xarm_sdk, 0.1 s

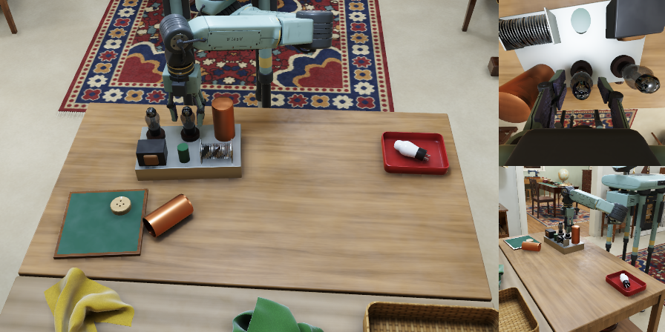R 589 -97 117, 0 -1 -100, -17 -99 1, 56. Base. Camera 1691 27 1081, -69 2 -73, 6 100 -3
arm.set_servo_cartesian([589.2, -97.5, 117.4, 179.7, -0.1, -9.7])
arm.set_gripper_position(396)
base.move(0.0, 0.0, 0.0)

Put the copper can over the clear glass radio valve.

arm.set_servo_cartesian([590.4, -97.3, 153.5, 179.7, 0.1, -9.7])
base.move(-0.2, 0.1, 0.0)
